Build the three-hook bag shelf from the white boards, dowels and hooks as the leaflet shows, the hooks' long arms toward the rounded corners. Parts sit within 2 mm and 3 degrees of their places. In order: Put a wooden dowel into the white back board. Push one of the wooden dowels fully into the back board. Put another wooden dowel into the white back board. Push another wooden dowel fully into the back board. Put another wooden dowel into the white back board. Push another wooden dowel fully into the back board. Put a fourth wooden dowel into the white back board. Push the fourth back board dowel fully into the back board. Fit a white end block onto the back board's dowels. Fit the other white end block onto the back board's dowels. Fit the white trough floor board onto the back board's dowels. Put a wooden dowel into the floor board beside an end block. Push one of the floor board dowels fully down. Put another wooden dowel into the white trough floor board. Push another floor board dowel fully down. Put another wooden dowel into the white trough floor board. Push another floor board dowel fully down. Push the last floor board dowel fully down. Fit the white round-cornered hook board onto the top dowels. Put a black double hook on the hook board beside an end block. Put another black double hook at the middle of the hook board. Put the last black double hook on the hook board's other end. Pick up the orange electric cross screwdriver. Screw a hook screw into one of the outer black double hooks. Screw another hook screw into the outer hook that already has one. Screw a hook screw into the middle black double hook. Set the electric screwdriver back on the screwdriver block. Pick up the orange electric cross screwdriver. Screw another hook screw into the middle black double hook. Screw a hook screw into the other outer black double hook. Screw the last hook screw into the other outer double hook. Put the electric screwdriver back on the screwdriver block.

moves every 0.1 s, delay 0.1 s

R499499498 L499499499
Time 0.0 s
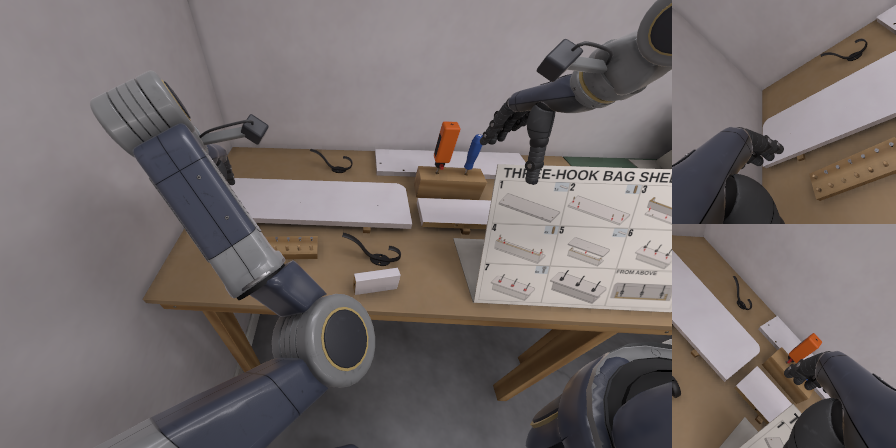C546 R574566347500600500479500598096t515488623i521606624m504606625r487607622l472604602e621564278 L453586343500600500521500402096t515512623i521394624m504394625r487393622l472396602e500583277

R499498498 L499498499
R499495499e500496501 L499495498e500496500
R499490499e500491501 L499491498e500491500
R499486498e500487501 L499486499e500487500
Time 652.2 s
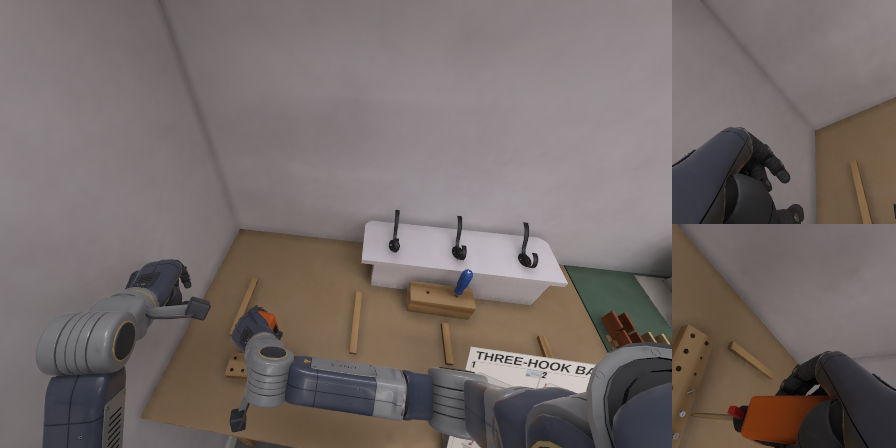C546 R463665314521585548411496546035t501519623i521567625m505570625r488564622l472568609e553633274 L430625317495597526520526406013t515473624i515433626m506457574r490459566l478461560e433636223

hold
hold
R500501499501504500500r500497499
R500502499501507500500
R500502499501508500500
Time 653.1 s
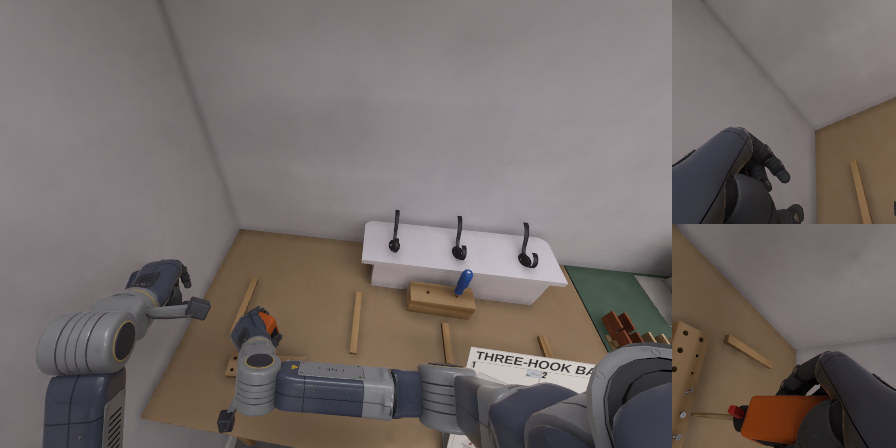C546 R463667315527584546417495556035t502519623i521567625m505570625r487563621l472567609e549632275 L430625317495597526520526406013t515473624i515433626m506457574r490459566l478461560e433636223

R501498499
R501496498
R503488496503500502500
R506480492505500504500
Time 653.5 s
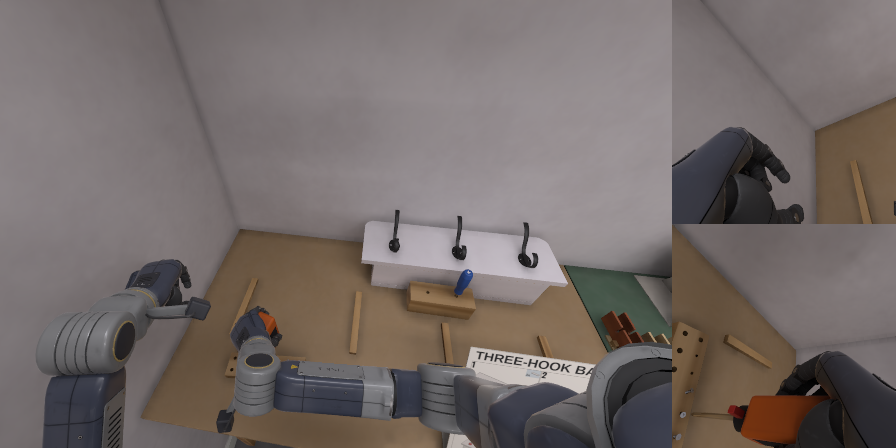C546 R462666314526584547417495556035t502519623i521567625m505570625r487563621l472567609e549632275 L430625317495597526520526406013t515473624i515433626m506457574r490459566l478461560e433636223

R510477486507500505500
R513481481509500505500e516509476
R513500482509500505500e519510463
R511520486508500506500
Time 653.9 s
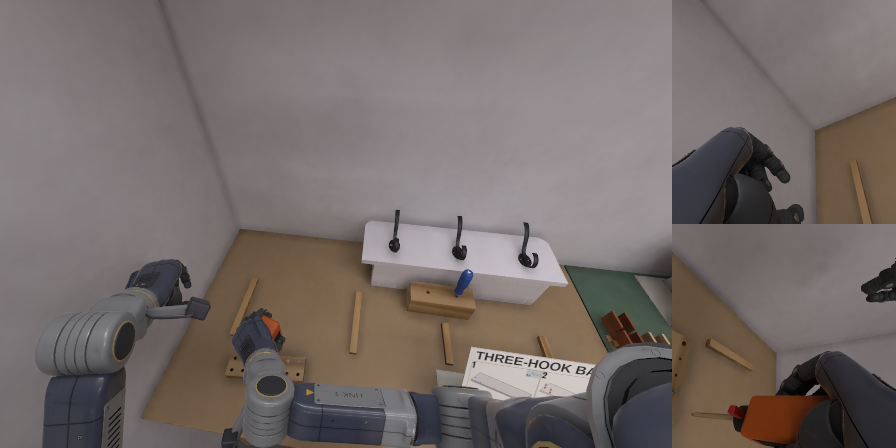C546 R466658309520580556418482554035t501519623i521567625m505570625r487563621l472567609e554635268 L430625317495597526520526406013t515473624i515433626m506457574r490459566l478461560e433636223

R507524490506500505500
R503517492505500503500
R502510494504500501500
R501505496
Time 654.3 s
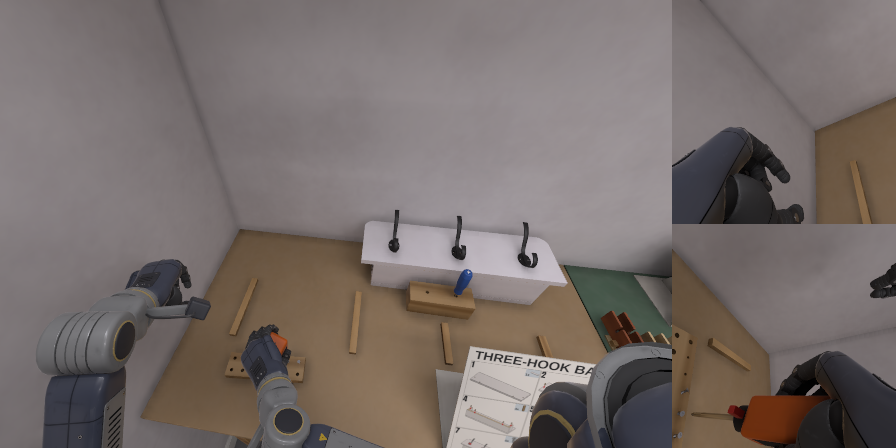C546 R469667306515577562420473553035t502519623i521567625m505570625r487563621l472567609e557637238 L430625317495597526520526406013t515473624i515433626m506457574r490459566l478461560e433636223

hold
hold
R502499499
hold
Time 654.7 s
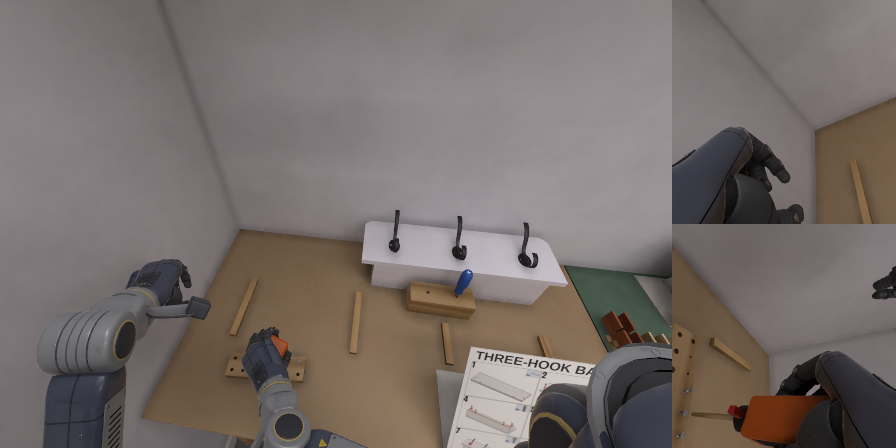C546 R469668306515576563420472553035t502519623i521567625m505570625r487563621l472567609e557637235 L430625317495597525520526406013t515473624i515433626m506457574r490459566l478461560e433636223

R501499498
R500502500499499501500
R500505503498499501500
R501505502
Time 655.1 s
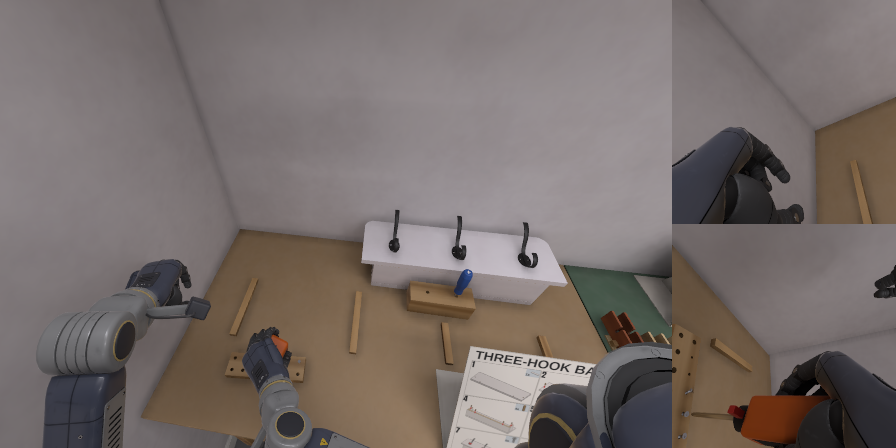C546 R468669306514577562420472552035t502519623i521567625m505570625r487563621l472567609e557637235 L430625317495597526520526406013t515473624i515433626m506457574r490459566l478461560e433636223

R501503501499500500500
hold
R501499499
hold
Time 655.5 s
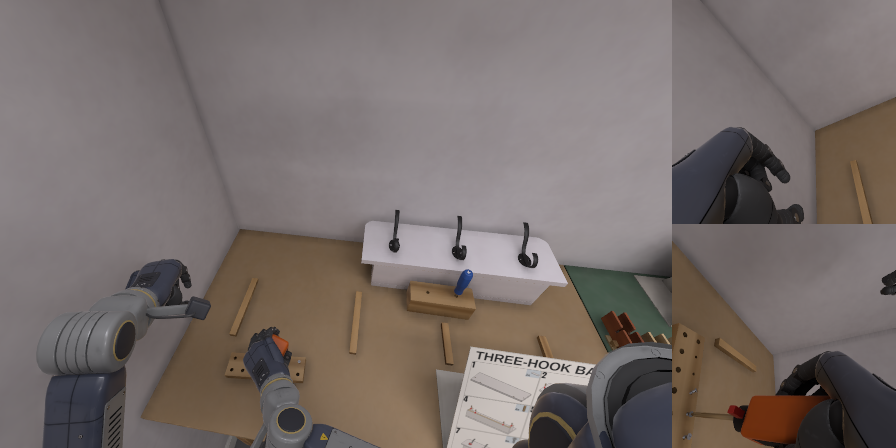C546 R468670307514578561419473553035t502519623i521567625m505570625r487563621l472567609e557637236 L430625317495597526520526406013t515473624i515433626m506457574r490459566l478461560e433636223

Ri500482494r500499500l501499500
hold
R501498500
hold
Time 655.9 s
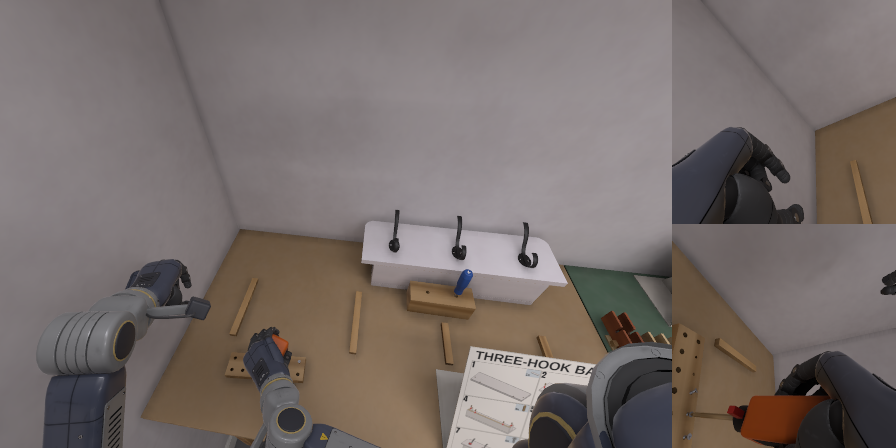C546 R468670307514578561419473553035t502519623i522566625m505570625r487563621l473568609e557637237 L430625317495597526520526406013t515473624i515433626m506457574r490459566l478461560e433636223

R502499500
hold
hold
hold
